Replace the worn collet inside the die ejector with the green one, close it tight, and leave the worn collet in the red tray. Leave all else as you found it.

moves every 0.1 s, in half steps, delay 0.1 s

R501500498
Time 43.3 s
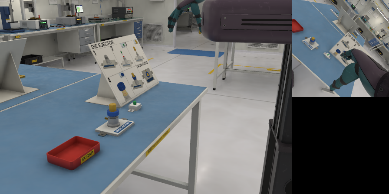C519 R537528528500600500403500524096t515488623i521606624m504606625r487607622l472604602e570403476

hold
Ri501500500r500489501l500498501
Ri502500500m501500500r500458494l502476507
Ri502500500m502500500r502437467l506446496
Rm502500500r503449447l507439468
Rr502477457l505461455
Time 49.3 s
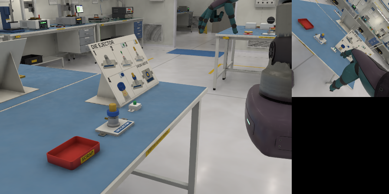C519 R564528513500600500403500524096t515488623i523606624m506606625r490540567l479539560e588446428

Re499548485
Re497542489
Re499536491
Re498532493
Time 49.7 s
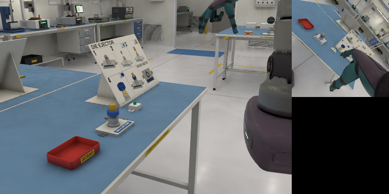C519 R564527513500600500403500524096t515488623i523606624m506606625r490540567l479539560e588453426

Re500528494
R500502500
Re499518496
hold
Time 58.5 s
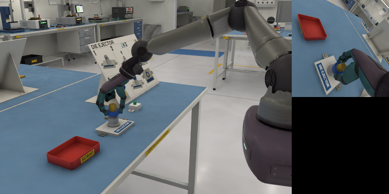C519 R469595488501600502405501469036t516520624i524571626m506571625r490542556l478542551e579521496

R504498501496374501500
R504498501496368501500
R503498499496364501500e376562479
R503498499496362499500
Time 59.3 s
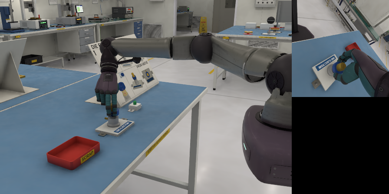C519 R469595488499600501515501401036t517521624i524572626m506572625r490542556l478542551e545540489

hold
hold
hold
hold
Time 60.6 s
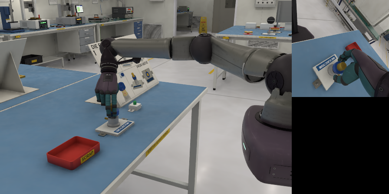C519 R469595488501600501483501401052t515513624i524580626m506581626r490541559l478540553e558540495

R503496497499646504500
R502496494499644504500t500501500m500498500r500500504l500500503
R502496494498632506500l500500502e587394492
R502496494498620506500r500500502
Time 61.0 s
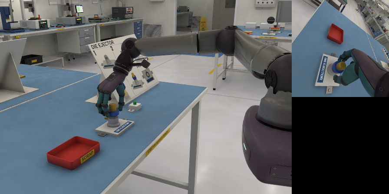C519 R469595488502600502417502444049t515515624i524578626m506579626r490540564l478540557e577528497

R502498494499608504500l501500501
R502500494499596504500r500500501l501500501
R502500494499586502500e433332403
R503498497501580503500l500499501
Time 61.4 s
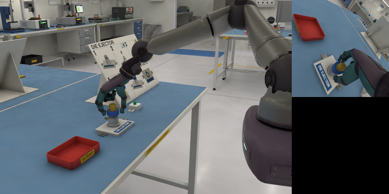C519 R469595488501600500400501502048t515515624i524578626m506578626r490540566l479540559e574502487

R504494499501578503500
R502490501501578503500e385382347
R502488501501578503500e399418362
R499488502501578503500
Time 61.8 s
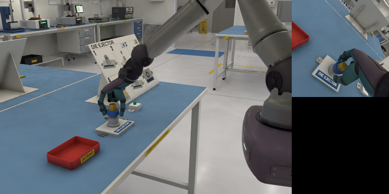C519 R469596487501600500413501549048t515515624i524578626m506578626r490540566l478539560e556482465

R499492502501594503500
R499494502501614503500
R499496502501632503500e423518452
R501498498502642501500
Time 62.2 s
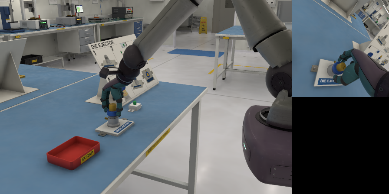C519 R469595488500600499446500584048t515515624i524578626m506578626r490540566l478539560e545479452

R503500497501646498500e414552481
R504502495501646498500
R504502493499646497500t500501500e414578500
R505502491499646497500e418590507
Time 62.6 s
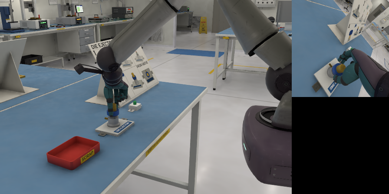C519 R468594489498600501533500594049t515514624i524578626m506578626r490540566l478539560e531488449

R505502491497646497500e426598516
R504504493497646497500e434606523
R504504493496630499500e449598528
R502504492496608499500
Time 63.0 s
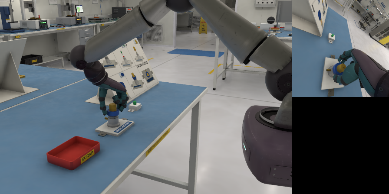C519 R469594488499600502591500541048t515515624i524578626m506578626r490540566l478539560e521503452

R504502495496572499500
R503500497496540499500
hold
hold
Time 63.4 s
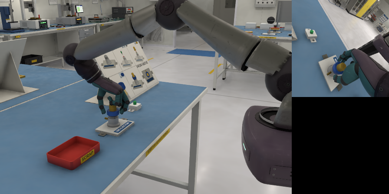C519 R469594488500600501599500511048t515515624i524578626m506578626r490540566l478539560e518510454

hold
R503500499
Rt500505500i500494500m500494500
hold
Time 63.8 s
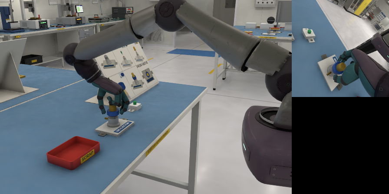C519 R469595488500600500599500510046t515516624i524577626m506577626r490540566l478539560e518510455

Rt500505500i500494500m500494500
Rt500501500i500498500m500499500
Rt500506499i499496499m500496499
Rt501514497i499492498m500493497r500500497l501501498
Rt501521495i499489497m500490496
Rr500500497l501501497
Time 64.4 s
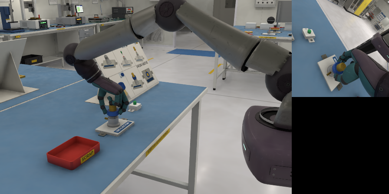C519 R469595488500600500599500510037t515520624i524572625m506573625r490540564l479540558e518510455

R502498501500494500500i499489498m500489497r500500497
R502498501500472500500l500500498
R502498501500444500500r500500497l500500498
R502498501500408500500e524436478
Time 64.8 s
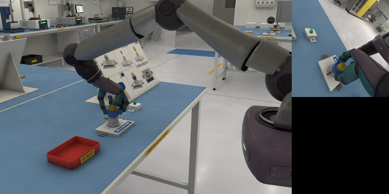C519 R469595488500600500596500529037t515520624i524572625m506572625r490540560l479540555e519507453

R502498501500382500500t502520496r500501497l500501498
R500498500500364500500
R500498500502358501500r500501497l500501498e564410483
R501498498502356501500
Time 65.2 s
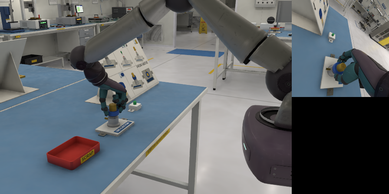C519 R469595488500600500551500586037t514520624i524571625m506572625r490541558l478541553e526493450

R501498498500356500500t504521495r500501498l500501498e581424503
R501498498500356500500
R501498498500356500500
R501498498500356500500m499492497r499501499e583460529
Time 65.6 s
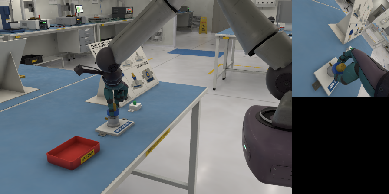C519 R469595488501600500472500596037t515519624i524571625m506571625r490542556l478542551e539482450

R503498497499362502500
R503498497499382502500
R503498497499402502500e571510571
R503500499499416502500
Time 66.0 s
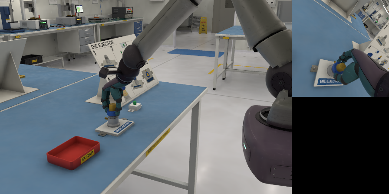C519 R469595488501600500419501558036t516521624i524573626m505572625r490542556l478542551e551479458

R501500498499422502500
R500500500499424502500
R500500500497424501500t501519495i498488497m501490497r500501500e621636653
R502498501497422501500
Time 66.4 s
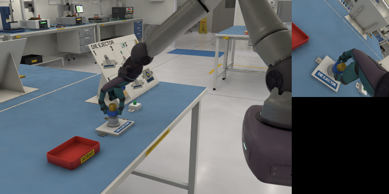C519 R469595487501600502403501524036t516521624i524572625m505572625r490543556l478542551e567491478

R502498501495416503500
R502496501495408503500
R502496501496398501500
R502498501496384501500e483668545
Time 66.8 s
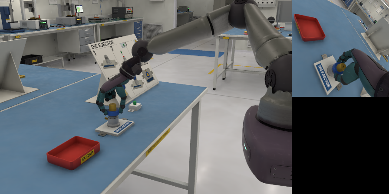C519 R469595488501600502403501474037t516520624i524572625m506572625r490543556l478542551e579519495

R502498501496370501500
R503498499496360501500t499520496i499489498m500491498
R503498499496356501500e368570480
R504498499496354499500
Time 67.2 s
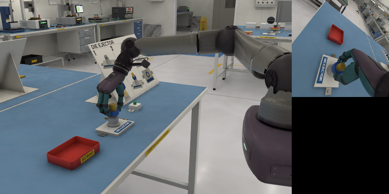C519 R469595488500600502447501415037t517521624i524573626m506572625r490543556l478542551e567537497

R503498499496358499500
R503498497497376497500e359516442
R503498497497402497500
R503498499499438497500
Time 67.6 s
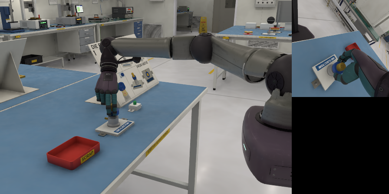C519 R469594488499600500521500402036t516521624i524573626m506572626r490543556l478542551e545540489

R503498499499468497500
hold
Rt498519496
hold
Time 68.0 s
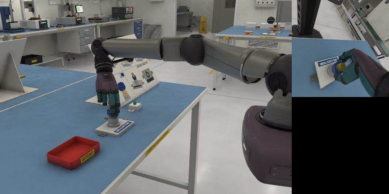C519 R469594488500600500529500404037t515521624i524573626m506573626r490543556l478542551e541541487

R503498499
Rt500510498i499494499m500495499
R503498499500502500500t501500500i500501500m500499500
R503498499500514500500t501498500i500502500m500502500
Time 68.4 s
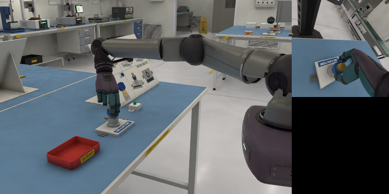C519 R469594488500600500529500404038t515520624i524573626m506573626r490543556l478542551e541541487

R503498499500532500500t501496500i500504500m500504500
R503500499500562500500t501495500i500506500m500506500r500499502l500499501
R502500501502596501500t500496500i500504500r501497503l501498505e598500548
R503498499500622500500t500498500m500502500r500499505l500499503
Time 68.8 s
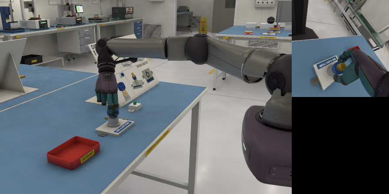C519 R469595488500600501500501400049t515515624i524579626m506579626r490542558l478541553e549540491

R503496499499638502500i499500500r500499503l501499505e650482549
R503494497499644502500t500501500m500499499r500501504l501499504
R501496496499646504500r500500504e632438520
R502496494499638504500l500499502
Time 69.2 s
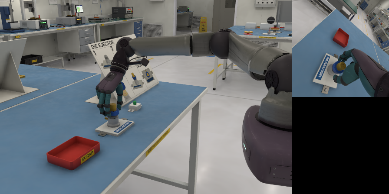C519 R469595488502600502430502429048t515515624i523579626m506578625r490541563l479539558e572534498

R502496494498626506500r500500502
R502496494498614506500r500500502l500500501e525354462
R504498495499602504500r500499501
R503498497499590504500r500499501
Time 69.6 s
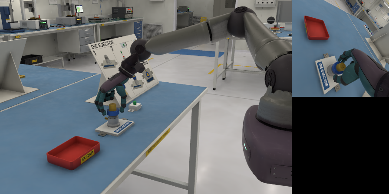C519 R469595488501600500401501489048t515515624i523579626m506578625r490541565l478539559e578513493

R503498497501584503500e422334391
R503498497501580503500
R503494499501578503500
R502490501499578502500
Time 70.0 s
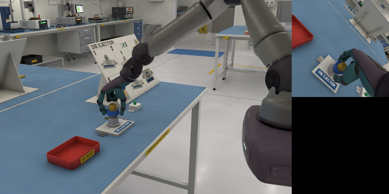C519 R469596487501600500406501534048t515515624i523579626m506578625r490540566l478539560e564488474

R502488501499580502500
R499490502501588503500
R499494502501608503500
R499496502504626501500e422508443
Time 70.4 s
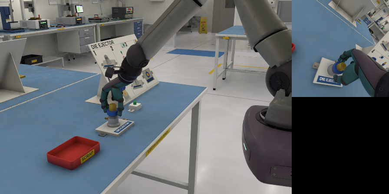C519 R469595488500600499433501574048t515515624i523579626m506578625r490540566l479539560e550479456

R500496500502640501500
R503498497503644499500
R504500495501646498500e411560484
R504502493499646497500
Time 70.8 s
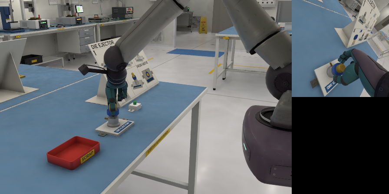C519 R469594488498600500505500600049t515515624i523579626m506578625r490540566l479539560e537484450

R504502493499646497500t500501500
R504502493499646497500e421594510
R504504493497646497500e430604522
R504504493497638497500e443604528
